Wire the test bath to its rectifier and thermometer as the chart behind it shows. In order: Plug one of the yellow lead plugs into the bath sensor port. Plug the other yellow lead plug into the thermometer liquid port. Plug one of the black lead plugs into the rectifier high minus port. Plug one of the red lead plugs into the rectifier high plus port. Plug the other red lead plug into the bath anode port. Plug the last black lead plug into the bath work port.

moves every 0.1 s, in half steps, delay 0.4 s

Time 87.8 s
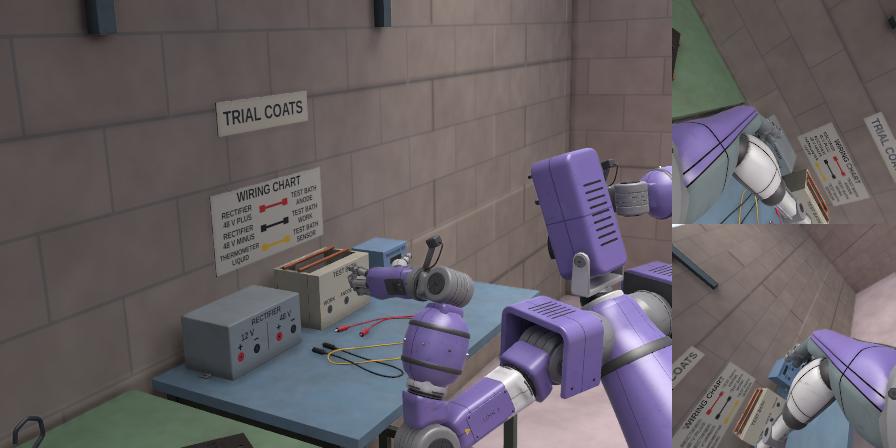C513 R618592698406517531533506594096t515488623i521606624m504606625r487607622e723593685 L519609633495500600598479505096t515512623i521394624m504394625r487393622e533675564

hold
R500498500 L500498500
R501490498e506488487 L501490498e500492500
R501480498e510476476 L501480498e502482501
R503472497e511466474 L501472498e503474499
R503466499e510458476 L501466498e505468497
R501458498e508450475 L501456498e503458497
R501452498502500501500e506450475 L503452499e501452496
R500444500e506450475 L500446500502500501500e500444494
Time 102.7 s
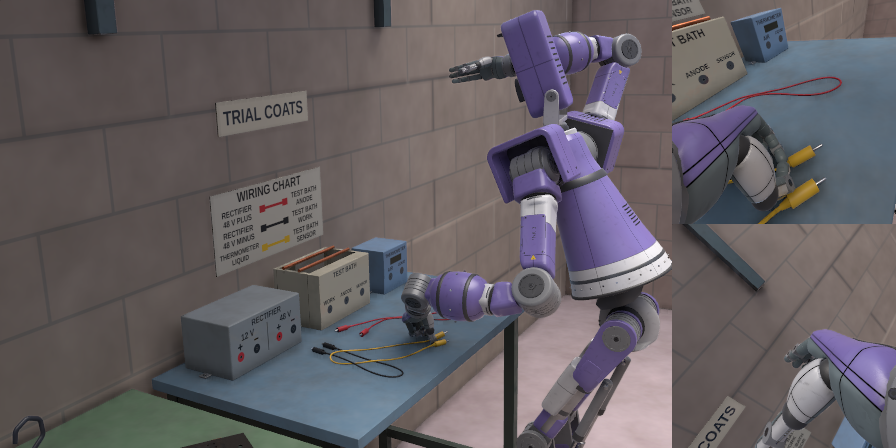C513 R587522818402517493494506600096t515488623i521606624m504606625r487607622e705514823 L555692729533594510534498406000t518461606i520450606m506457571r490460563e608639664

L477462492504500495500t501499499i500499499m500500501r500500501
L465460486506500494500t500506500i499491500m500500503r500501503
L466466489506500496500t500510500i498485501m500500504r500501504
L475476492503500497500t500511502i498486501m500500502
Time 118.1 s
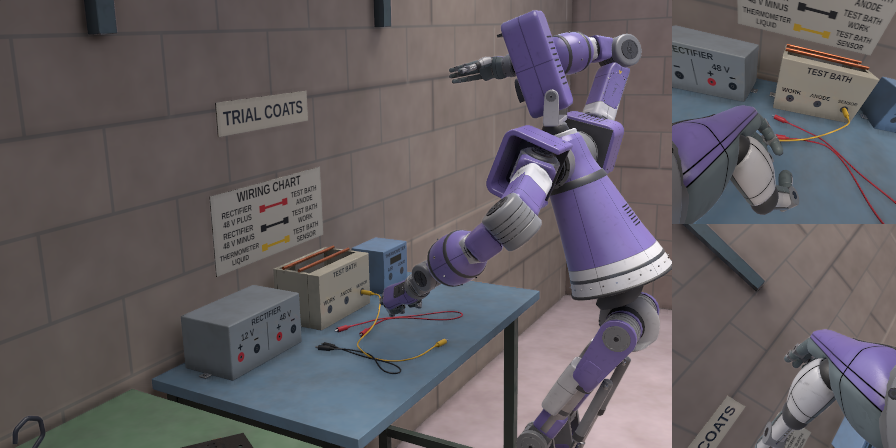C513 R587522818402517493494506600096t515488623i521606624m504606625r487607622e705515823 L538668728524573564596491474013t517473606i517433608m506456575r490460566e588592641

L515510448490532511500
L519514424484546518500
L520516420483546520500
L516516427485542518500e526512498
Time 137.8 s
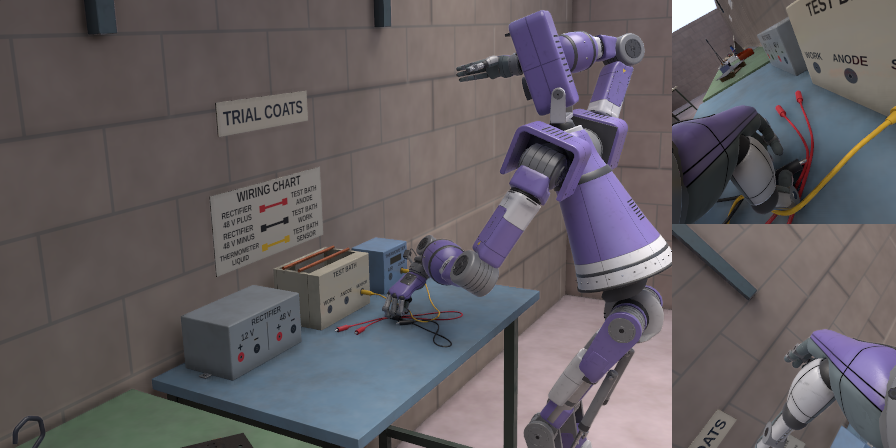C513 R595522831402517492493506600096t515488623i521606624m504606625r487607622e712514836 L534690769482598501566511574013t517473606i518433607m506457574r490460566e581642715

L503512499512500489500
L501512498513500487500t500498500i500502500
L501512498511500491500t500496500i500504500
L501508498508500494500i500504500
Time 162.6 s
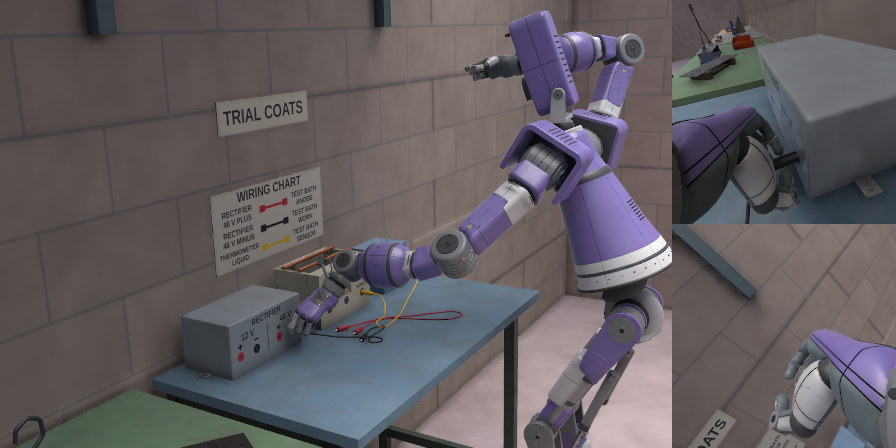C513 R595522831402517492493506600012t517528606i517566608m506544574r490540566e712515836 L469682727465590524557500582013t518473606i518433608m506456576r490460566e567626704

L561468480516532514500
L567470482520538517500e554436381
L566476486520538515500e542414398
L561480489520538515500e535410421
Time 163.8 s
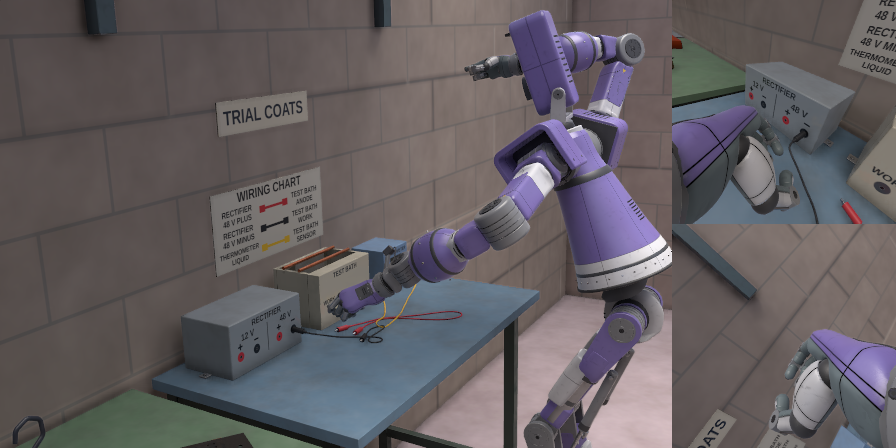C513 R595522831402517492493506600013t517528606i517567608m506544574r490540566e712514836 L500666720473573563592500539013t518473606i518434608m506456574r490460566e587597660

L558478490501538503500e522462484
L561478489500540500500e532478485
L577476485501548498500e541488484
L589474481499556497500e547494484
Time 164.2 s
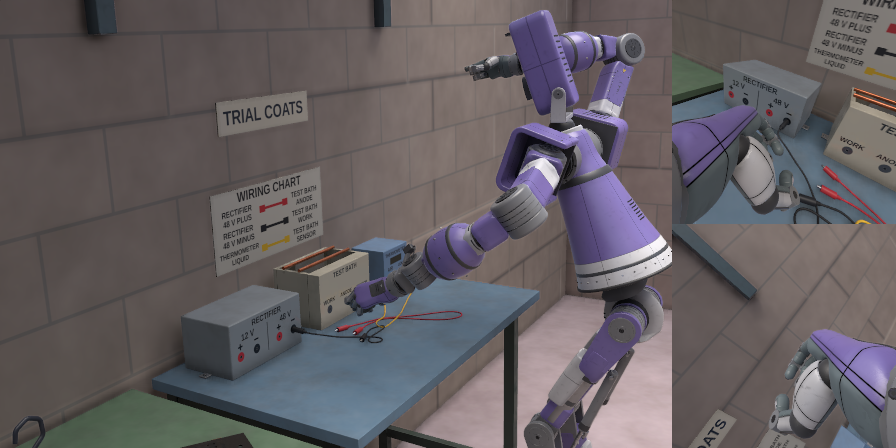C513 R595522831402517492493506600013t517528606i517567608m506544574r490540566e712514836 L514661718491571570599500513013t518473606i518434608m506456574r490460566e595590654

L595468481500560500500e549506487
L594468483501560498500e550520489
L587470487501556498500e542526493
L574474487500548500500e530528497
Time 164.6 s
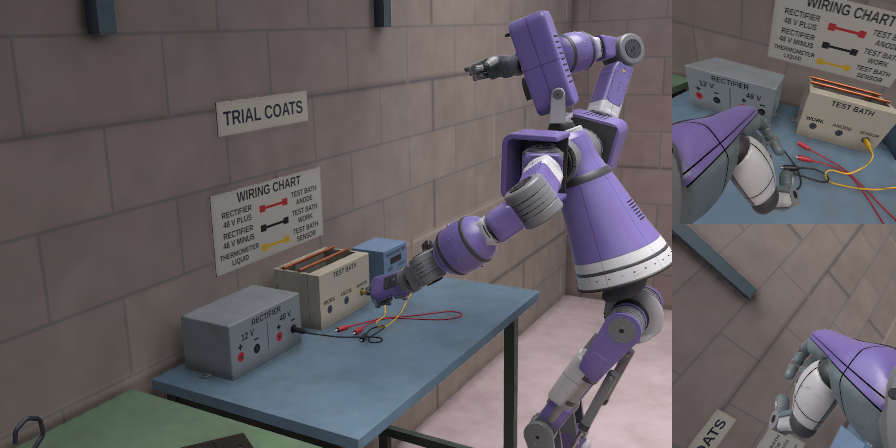C513 R595522831402516492493506600013t517528606i517567608m506544574r490540566e712514836 L530656716514571569598500480013t518473606i518434608m506456574r490460566e601584651

L554482490502536501500e522522499
L533488496503522499500e513516500
L517494499501512498500e506508500
hold
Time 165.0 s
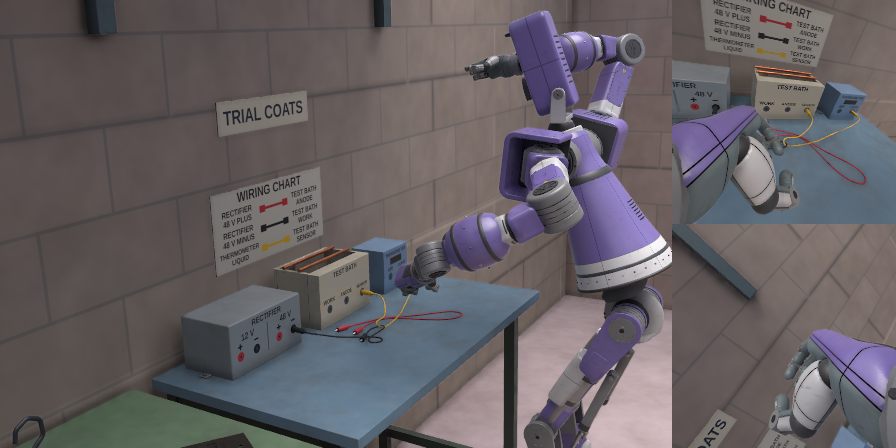C513 R595522831402516492493506600013t517528606i517567608m506544574r490540566e712515836 L550650712541571557581500442013t518473606i518434608m506456574r490460566e612586648

hold
hold
hold
hold
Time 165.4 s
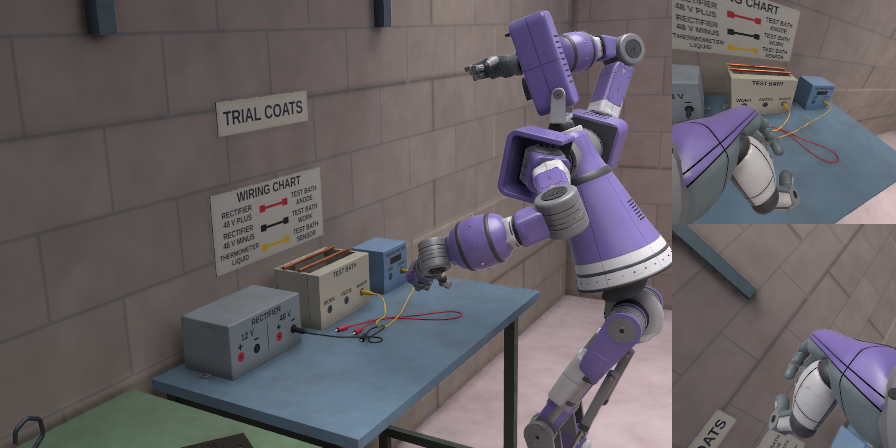C513 R595522831402517492493506600013t517528606i517567608m506544574r490540566e712514836 L557647711549571551572500431013t518473606i518434608m506456574r490460566e616590648

B500501500
B500503501
B500506501
B501508502
B501510502
B501512503
B501515503
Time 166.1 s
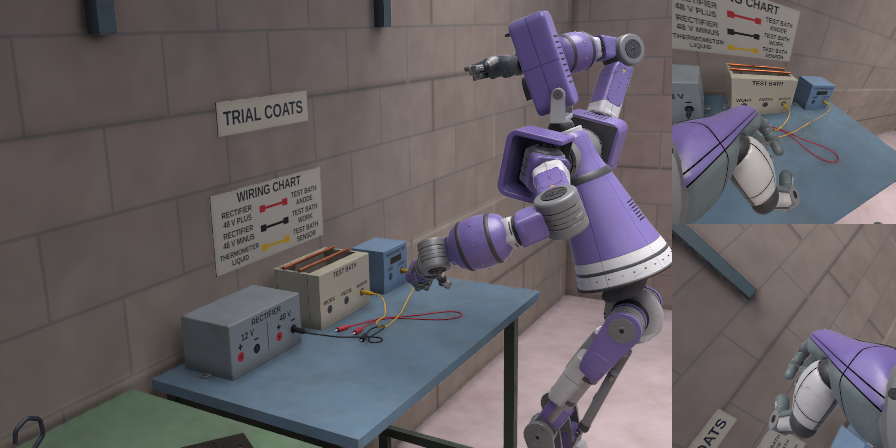C513 R594522830402517492493506600013t517528606i517567608m506544574r490540566e712515835 L557647710549571551572500431013t518473606i518434608m506456574r490460566e615590648

B501517504
B501519504
B501522505
B501524505
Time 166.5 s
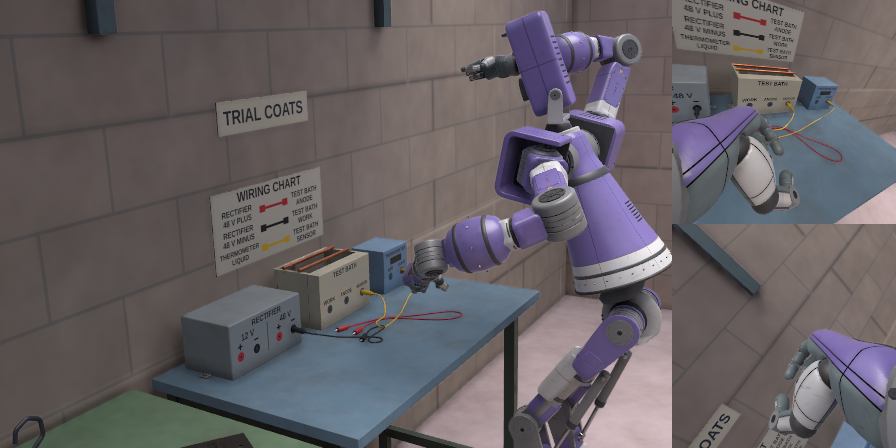C513 R591522826402517491492506600013t517528606i517567608m506544574r490540566e709515832 L554647706549571551573500431013t518473606i518434608m506456574r490460566e613590644

B501525505
B501527506
B502528506
B502530507
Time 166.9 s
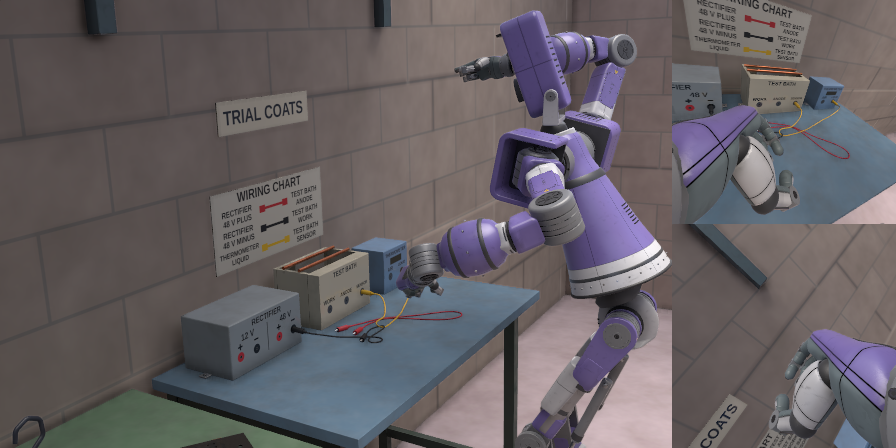C513 R585522818402517490491506599013t517528606i517567608m506544574r490540566e703515827 L550647697548571552574500432013t518473606i518434608m506456574r490460566e610590637

B502532507
B502534507
B502535507
B501536508
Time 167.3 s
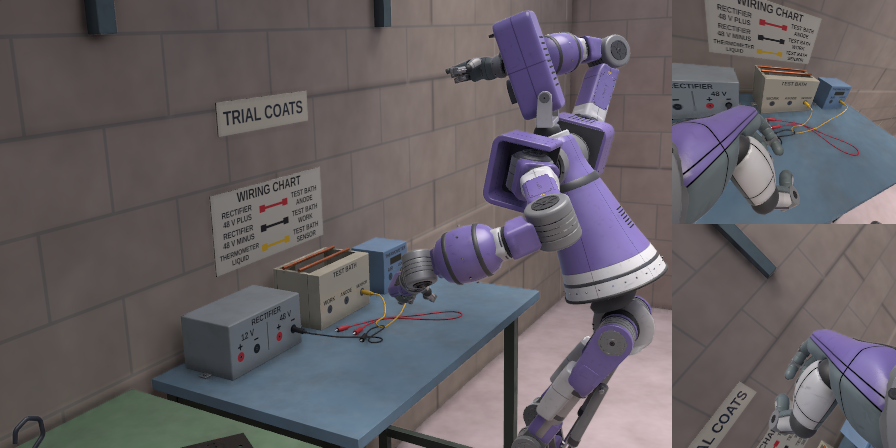C513 R577522807402517488489506599013t517528606i517567608m506544574r490540566e695515818 L544647686547571553575500434013t518473606i518434608m506456574r490460566e605590627

B501537508
B502538509
B502538509
B502539509
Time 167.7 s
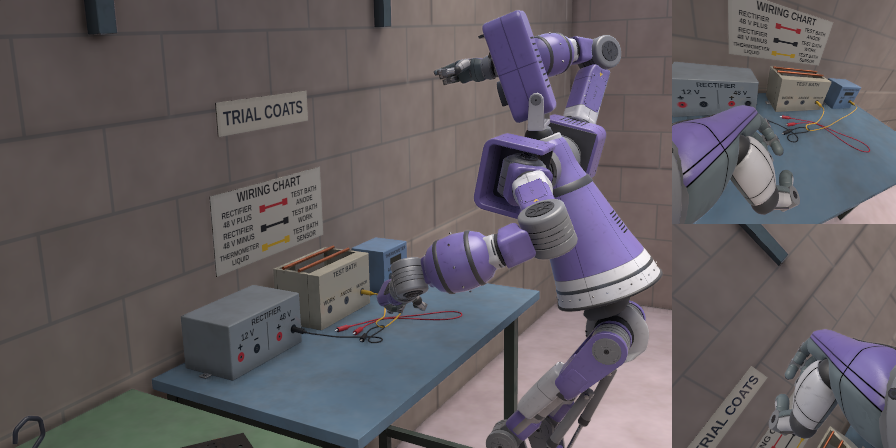C513 R567522793402517486487506599013t517528606i517567608m506544574r490540566e685515807 L536648671546571554576500435013t518473606i518434608m506456574r490460566e599590614

B502540508
B503541509
B502541509
B502541509
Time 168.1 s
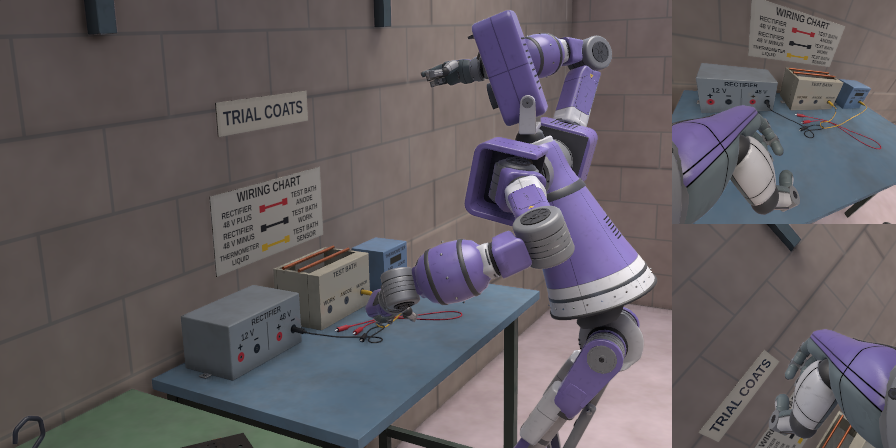C513 R556522778403517484484506599013t517528606i517567608m506544574r490540566e674515795 L529648655544571555578500437013t518473606i518434608m506456574r490460566e594590600

B502540509
B502540509
B502541509
B502540508
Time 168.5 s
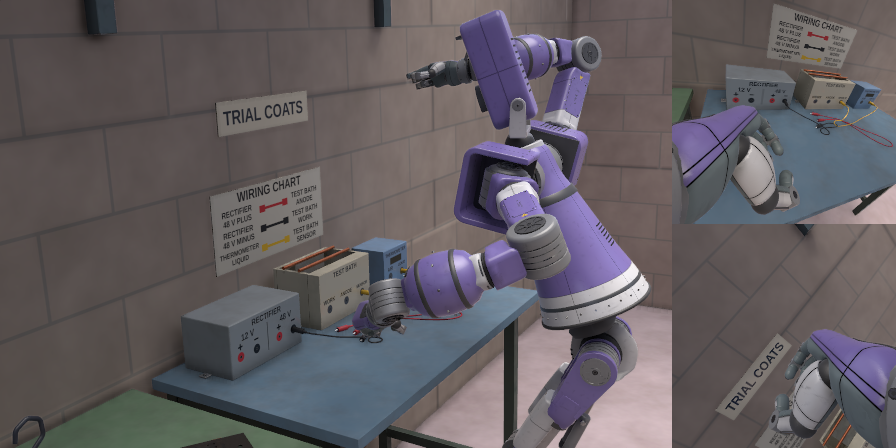C513 R545522760403517481482506598013t517528606i517567608m506544574r490540566e662515781 L521648637543571556580500440013t518473606i518434608m506456574r490460566e587590584

B502540508
B502538508
B502538509
B502536508
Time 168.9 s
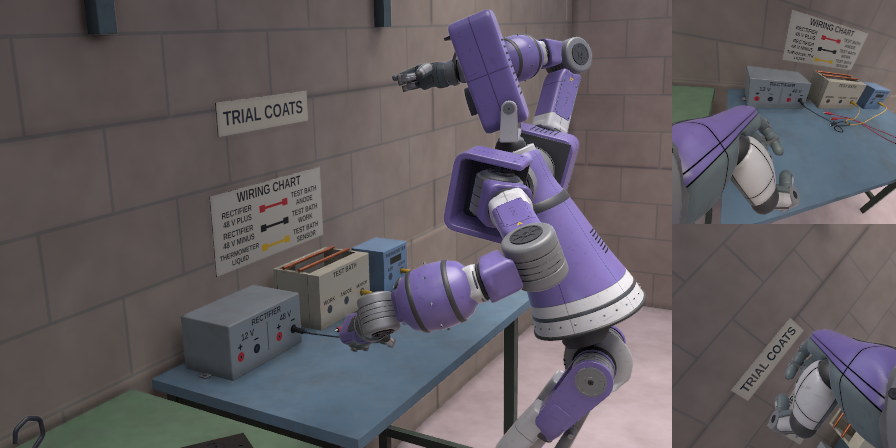C513 R535522743404517478479506598013t517528606i517567608m506544574r490540566e651515767 L514647619541571557581500442013t518473606i518434608m506456574r490460566e582590568

B502535508
B502535508
B502533507
B502531506
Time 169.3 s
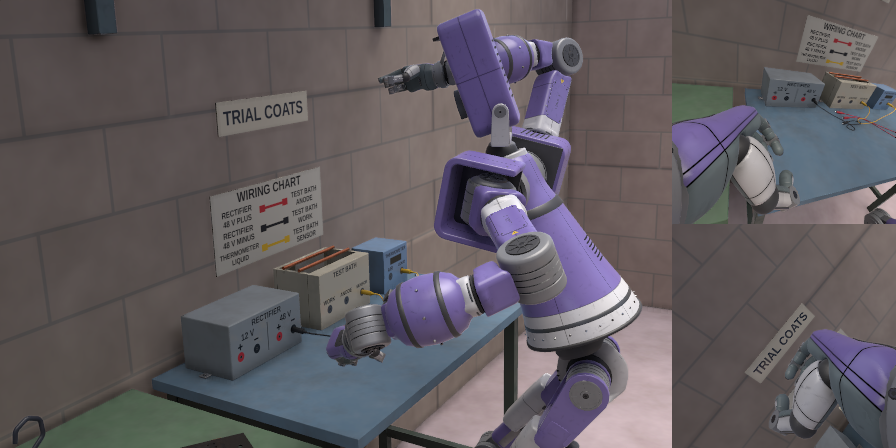C513 R525522727404517476477506597013t517528606i517567608m506544574r490540566e641515753 L508648602540571558583500444013t518473606i518434608m506456574r490460566e576590552

B502530506
B501528507
B501526506
B501525505
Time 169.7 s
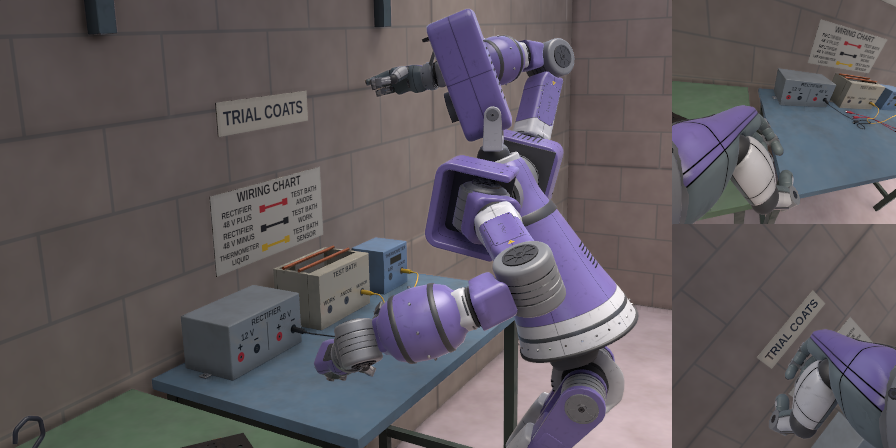C513 R517522712405517474475506597013t517528606i517567608m506544574r490540566e632515740 L502648587539571559584500446013t518473606i518434608m506456574r490460566e572590538

B501523505
B501521505
B501519504
B501517503
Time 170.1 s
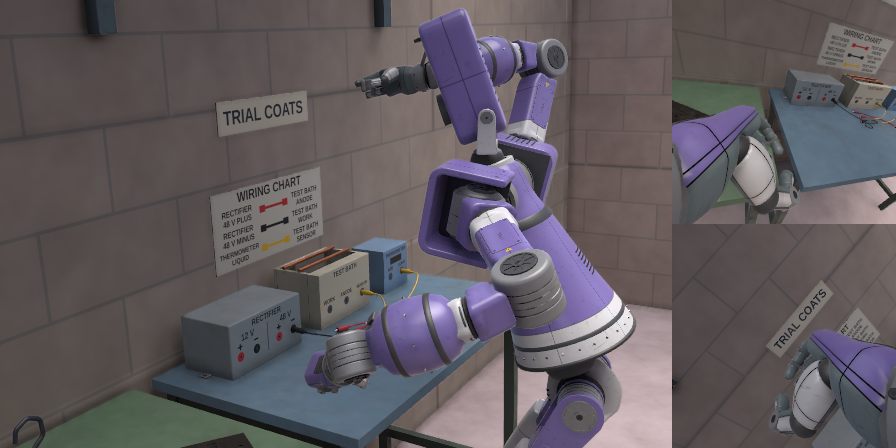C513 R511522700405517472473506596013t517528606i517567608m506544574r490540566e625515730 L499647574538571560585500447013t518473606i518434608m506456574r490460566e569590527

B501514503
B501512503
B501510503
B501507502
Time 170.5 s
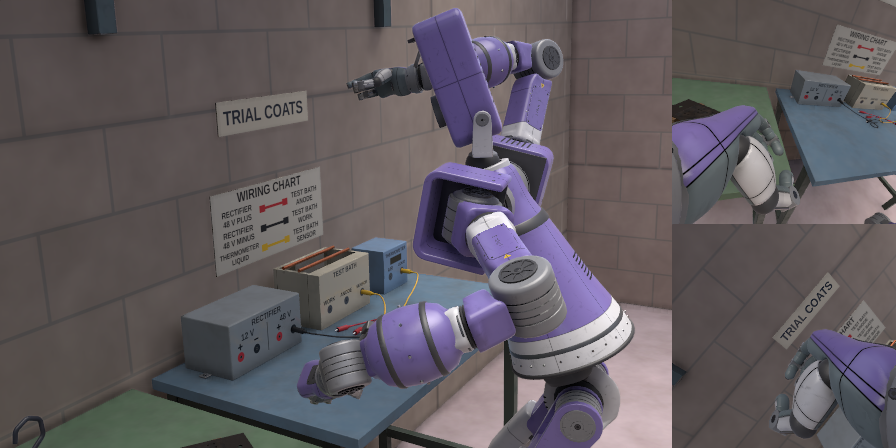C513 R506522690406517471472506596013t517528606i517567608m506544574r490540566e620515722 L496648565537571560586500448013t518473606i518434608m506456574r490460566e567590518

B500505501
hold
hold
hold
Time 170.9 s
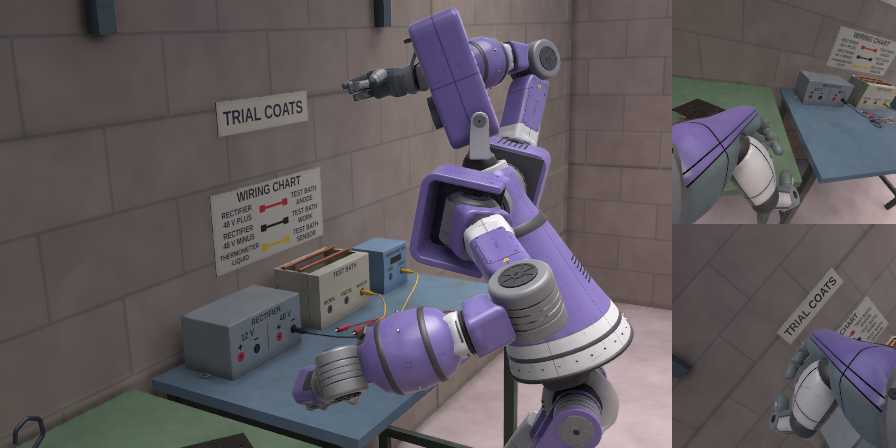C513 R504522685406517470471506595013t517528606i517567608m506544574r490540566e617515717 L494648560536571561586500449013t518473606i518434608m506456574r490460566e565590513

hold
hold
hold
hold
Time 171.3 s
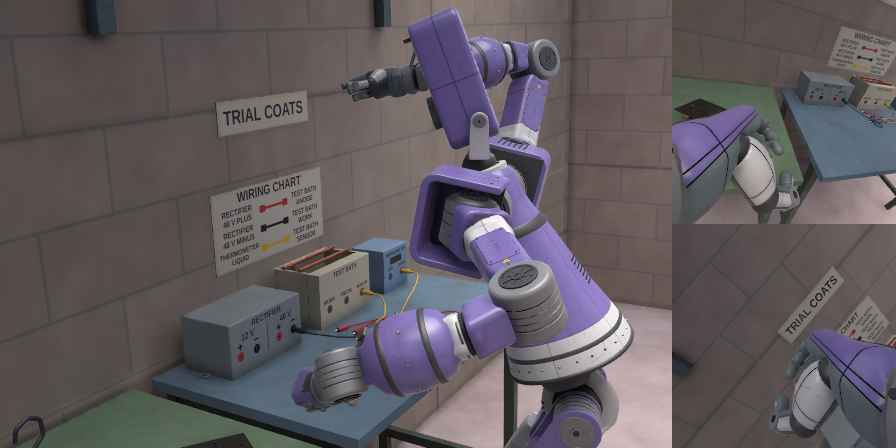C513 R503522684406517470471506595013t517528606i517567608m506544574r490540566e616515716 L494647559536571561586500449013t518473606i518434608m506456574r490460566e565590511

R499502502496500499500
R499506508490500499500
R497512514480498497500
R497518520468498496500
R496524526456498494500e502522532
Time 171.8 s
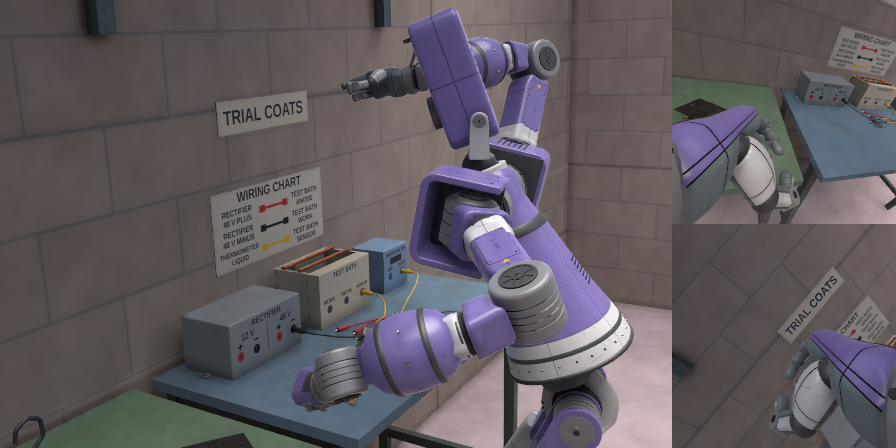C513 R503522684406517470471506595013t517528606i517567608m506544574r490540566e616515716 L494647559536571561586500449013t518473606i518434608m506456574r490460566e565590512

R495530528444496492500e503528537
R496536532431496492500e501538547
R495540534421498491500e499546554
R493544534411498489500e495556559
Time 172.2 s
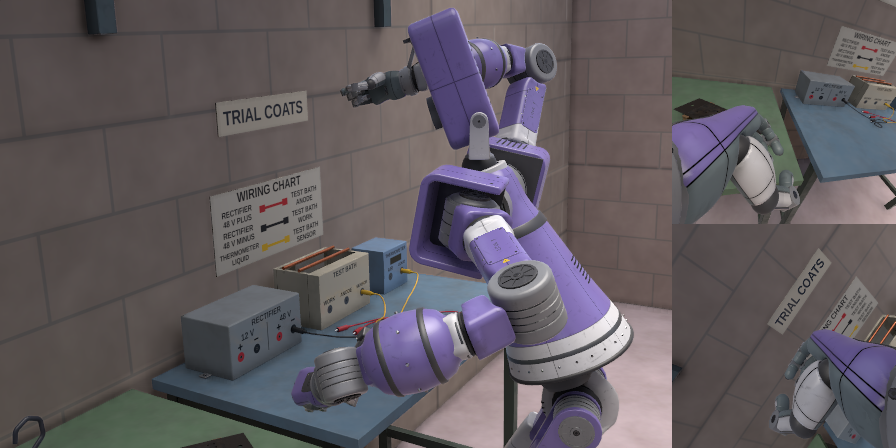C513 R503525688407513466470525592013t517528606i517567608m506544574r490540566e616517720 L494647559536571561586500449013t518473606i518434608m506456574r490460566e565590512

R494544532401498488500e494566561
R494544532391500487500e496578562
R492542531384500487500e495586559
R489542532375502484500e494596557
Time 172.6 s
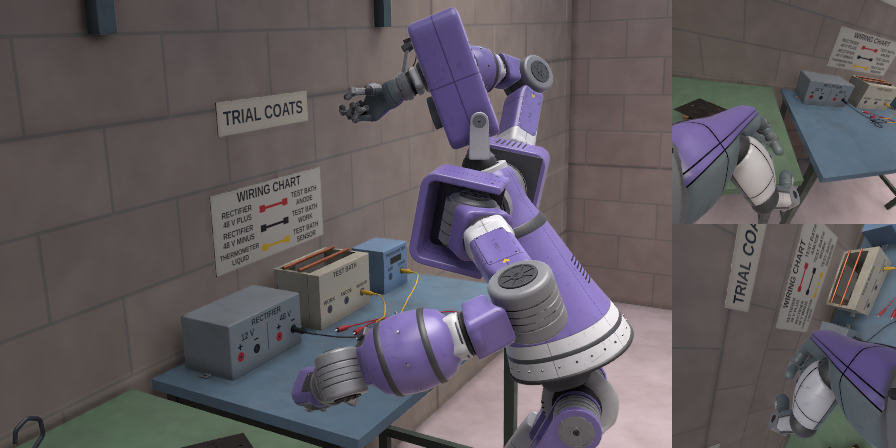C513 R502532694408499461472570565013t517528606i517567608m506544574r490540566e616525730 L494647559536571561586500449013t518473606i518434608m506456574r490460566e565590511

R487542538365504482500e491608552
R485542544361504479500e492614544
R483546551356504477500e491624535
R479556556353506474500
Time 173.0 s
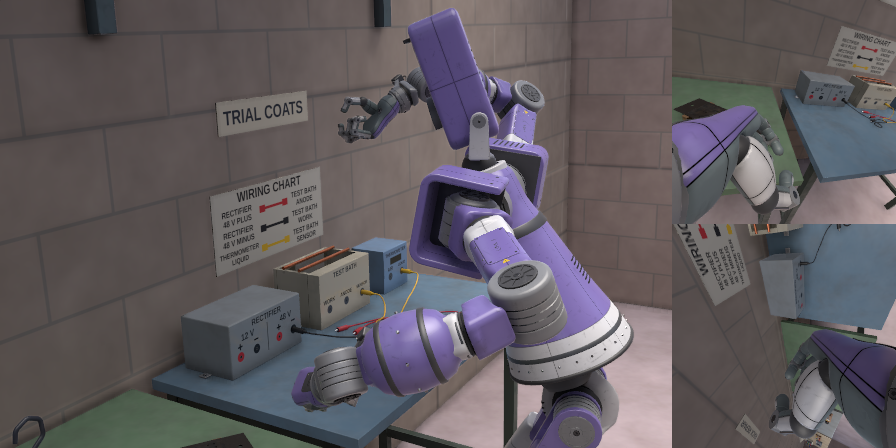C513 R500541701407478471481598489013t517528606i517567608m506544574r490540566e615541743 L494647559536571561586500449013t518473606i518434608m506456574r490460566e565590512

R476568559351506472500
R471584562346506468500
R470600559348504464500
R470618553348506462500
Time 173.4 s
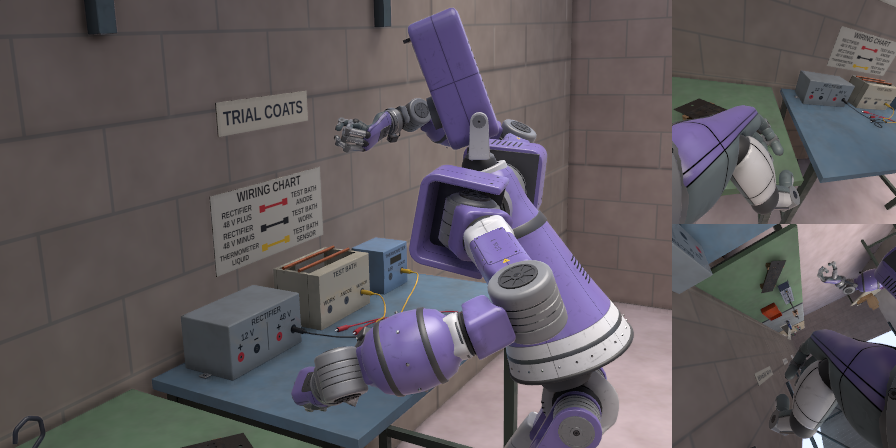C513 R496550713402479500492540409013t517528606i517567608m506544574r490540566e613566753 L494647559536571561586500449013t518473606i518434608m506456574r490460566e565590512

R472640546349508460500
R480660540353516460500
R498680544363528455500
R526690549379540451500
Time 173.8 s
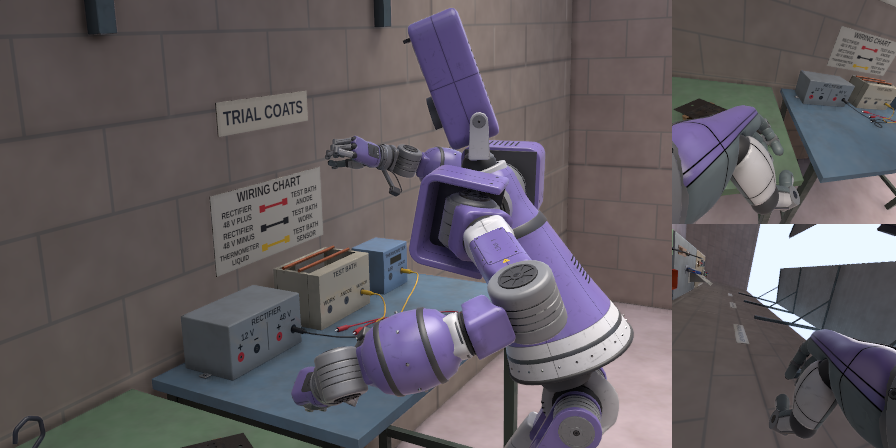C513 R490571726401515509484436425013t517528606i517567608m506544574r490540566e611595753 L494647559536571561586500449013t518473606i518434608m506456574r490460566e565590512

R554678552406546452500
R575654552432548456500
R589636549446548459500
R599620544456546460500
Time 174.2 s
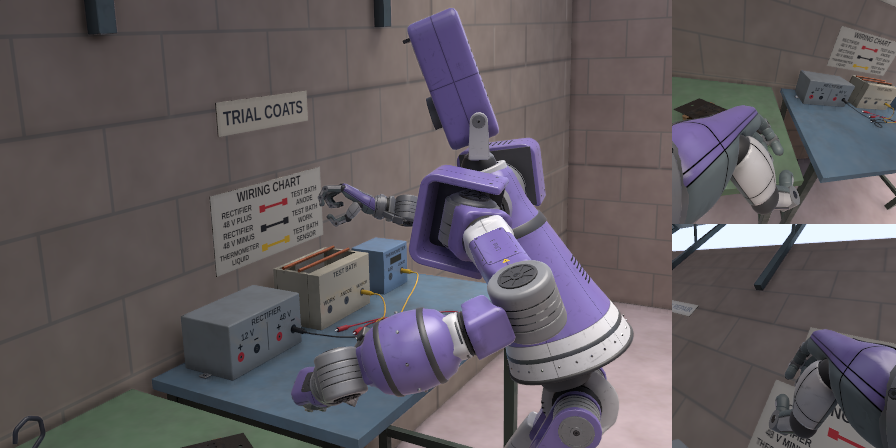C513 R488608735412547489452415520013t517528606i517567608m506544574r490540566e613620741 L494647559536571561586500449013t518473606i518434608m506456574r490460566e565590512

R606606537464544463500
R606590531472540465500e552492458
R602574523475536468500e545486466
R593560518480532472500e538488468
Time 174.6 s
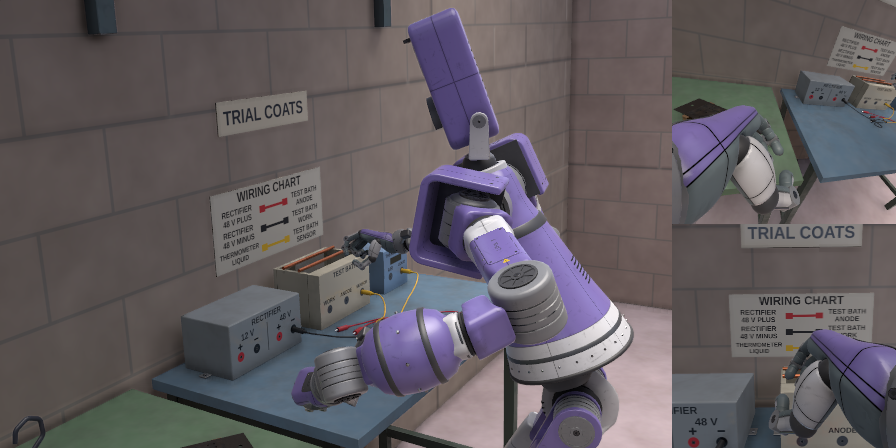C513 R505642745427567488448457574013t517528606i517567608m506544574r490540566e626631726 L494647559536571561586500449013t518473606i518434608m506456574r490460566e565590512

R582548513485528476500e530490472
R567534508489522482500e524490478
R551524504492516485500
R534514505495510490500
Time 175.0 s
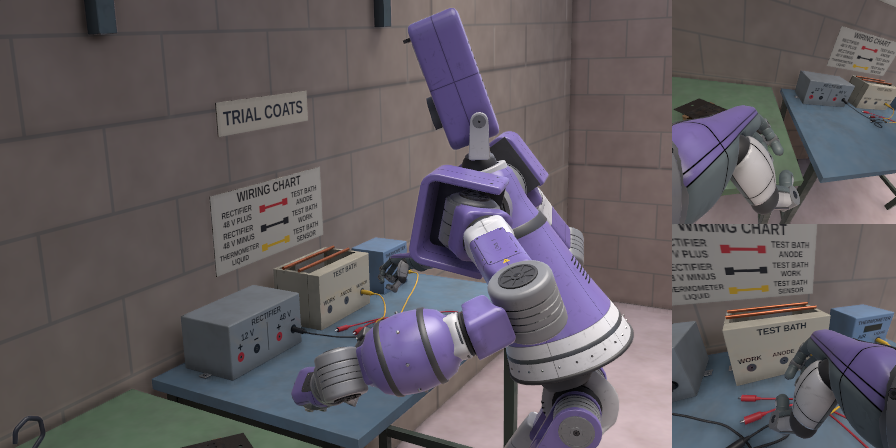C513 R528662751441580489466488593013t517528606i517567608m506544574r490540566e637630716 L494647559536571561586500449013t518473606i518434608m506456574r490460566e565590512

R516506503
R504502501
hold
hold
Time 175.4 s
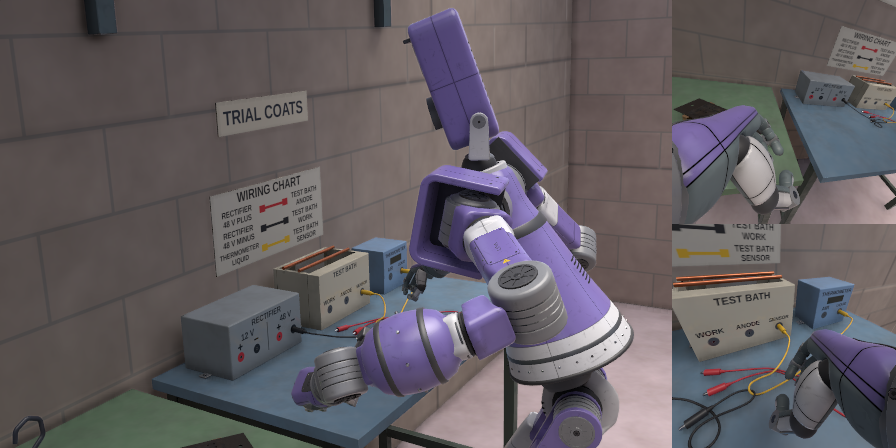C513 R542670752451586490480499598013t517528606i517567608m506544574r490540566e643628710 L494647559536571561586500449013t518473606i518434608m506456574r490460566e565590512

R491502501499496502500
R482504504498488506500
R468508508497476509500
R454510510496466513500
R441510512494458513500
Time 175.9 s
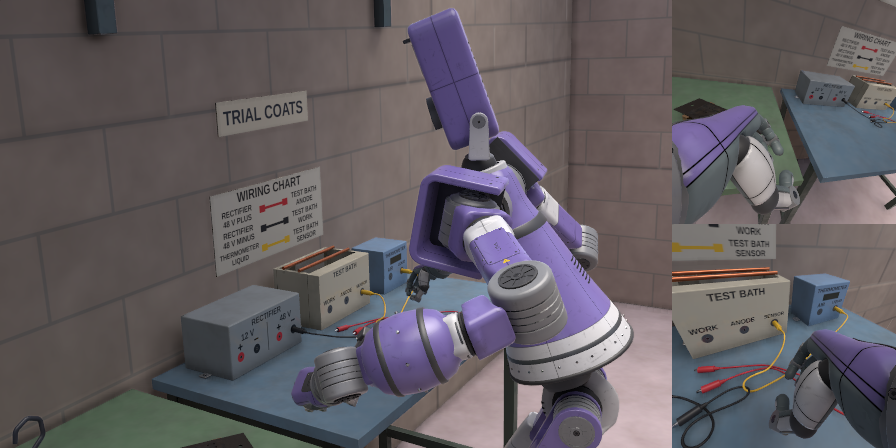C513 R543670752451587490480500598013t517528606i517567608m506544574r490540566e644628710 L494647559536571561586500449013t518473606i518434608m506456574r490460566e565590512

R432510513494452511500e450422618
R430512513498452506500e429408626
R432516513503454499500e406404618
R446520511506462494500e406426587
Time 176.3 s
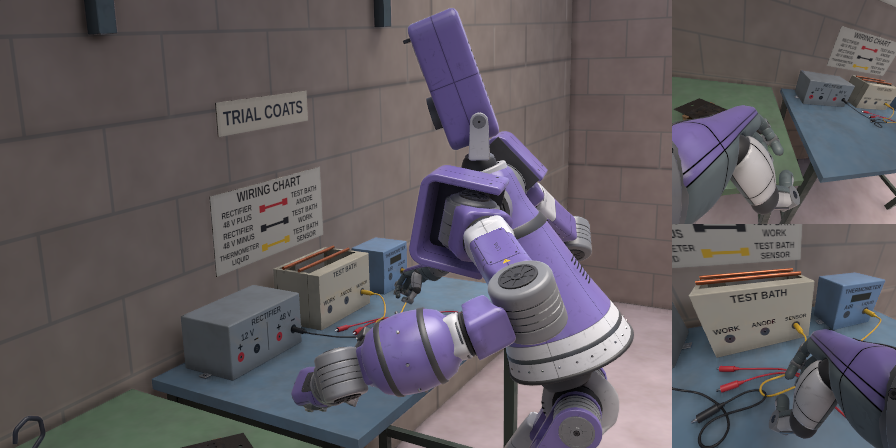C513 R535672753448582478461501592013t517528606i517567608m506544574r490540566e642624718 L494647559536571561586500449013t518473606i518434608m506456574r490460566e565590512

R457518515509468492500e421456554
R468522513509474492500e441492527
R473520510508480494500e458512511
R480518504506484494500
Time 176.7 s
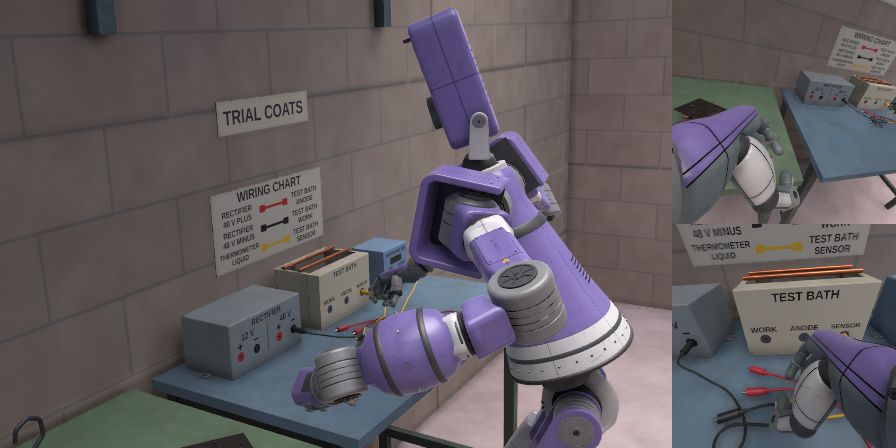C513 R521675755457581461432500574013t517528606i517567608m506544574r490540566e627607742 L494647559536571561586500449013t518473606i518434608m506456574r490460566e565590512

R485512501504488495500
hold
hold
hold
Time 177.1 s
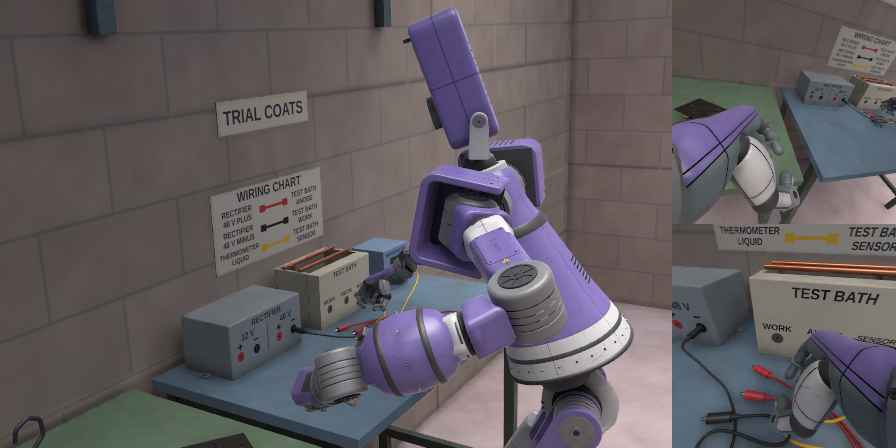C513 R514680757468586459421500561013t517528606i517567608m506544574r490540566e614602750 L494648559536571561586500449013t518473606i518434608m506456574r490460566e565590511

R496506492503498497500t500502500i500497500
R490512486506496494500t501504499i501497499m500500499
R483520475512494489500t500502500i500498500m499500500
R479526468515492486500t501503499i501497499m500500499r500500499
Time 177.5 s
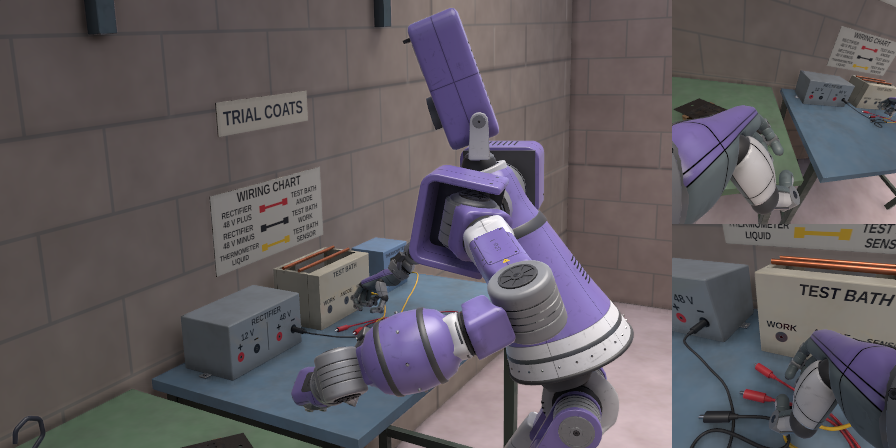C513 R513681757471587459418501558013t517528606i517567608m506544574r490540566e611605750 L494647559536571561586500449013t518473606i518434608m506456574r490460566e565590512

R480528470515492488500t500499500i500500501m500500501r500500501
R484526478511494491500t500501499i500497499m501500500r500500499
R490524486506496496500t500499501i500501501m500500501r500500501
R495522490503498499500t500499501i500501500
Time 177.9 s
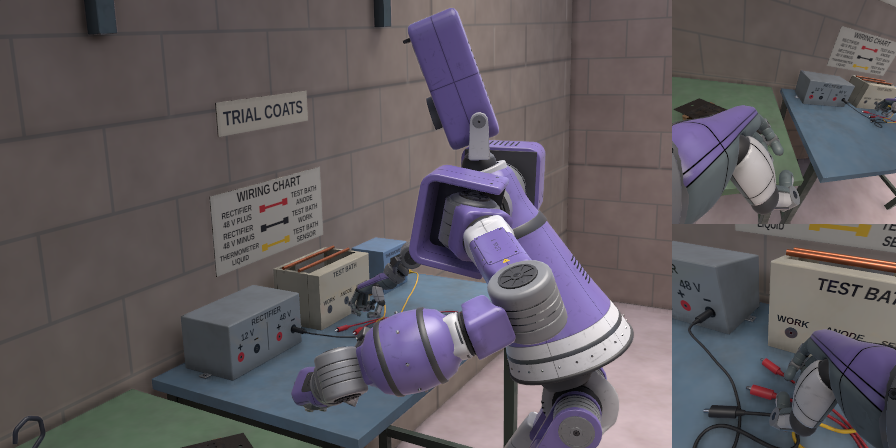C513 R511684753478591464416502555009t517530606i518564607m506544574r490540566e610609749 L494647559536571561586500449013t518473606i518434608m506456574r490460566e565590512

R497520495
R497518497t500502500i500498500
R496512499t500504499i500496499m500500499r500500499
R497508501t500502500i500498500m500500499
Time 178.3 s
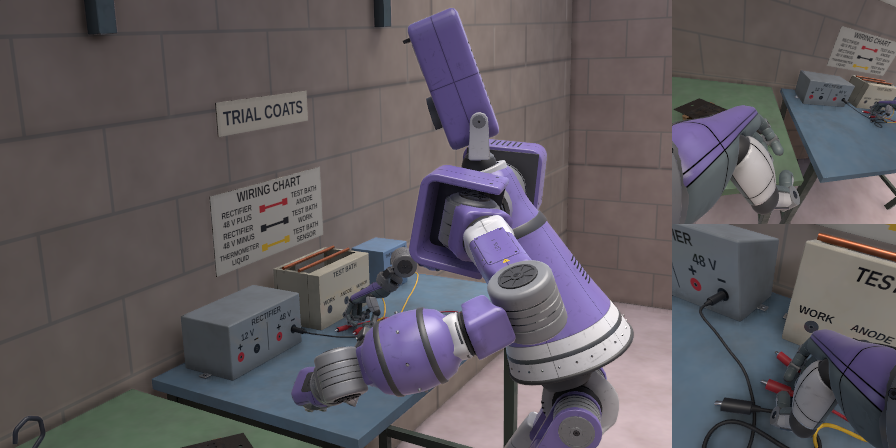C513 R508690749485594469414503551007t518531606i518563608m507543574r490540566e606616746 L494647559536571561586500449013t518473606i518434608m506456574r490460566e565590512

Rt500504498i500497498
Rt501509496i501493497m500500497r500500497
Rt501511495i502491496
R500504500t502516492i503486493m500500497r500500497
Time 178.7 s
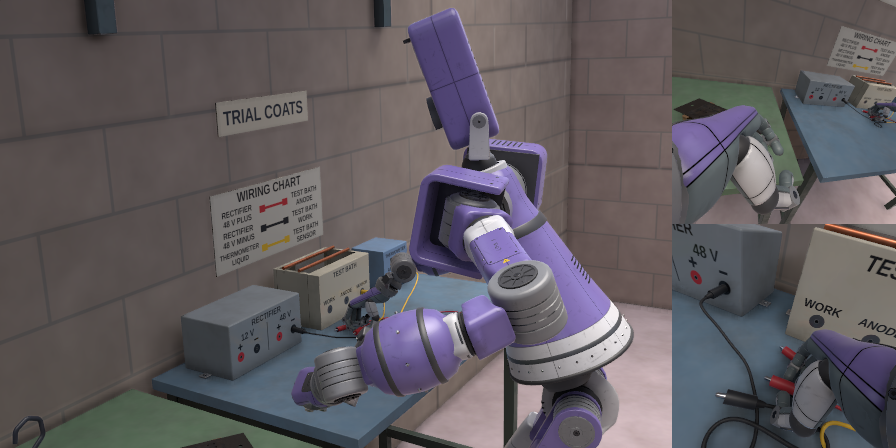C513 R508693749484594469414503551006t518532606i518561607m506543574r490540566e605619745 L494647559536571561586500449013t518473606i518434608m506456574r490460566e565590512

Rt502518491i503485492m500500497r500500497
Ri503485492m500500497
R500506500i503484491m500500497r500500497
R500508500t502518490m500500497r500501497
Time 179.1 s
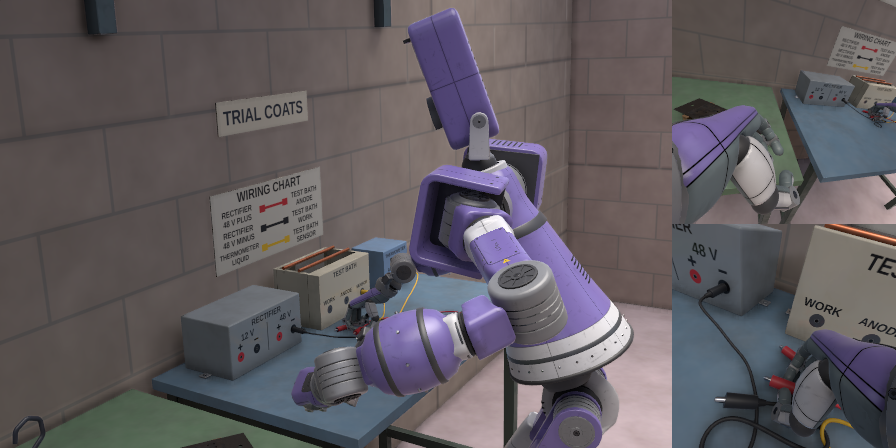C513 R508693749485594470414503551001t518535605i519558606m506543571r490540563e605619744 L494647559536571561586500449013t518473606i518434608m506456574r490460566e565590512

Rm500500497
R501510498
Rm500501498r500501498
hold
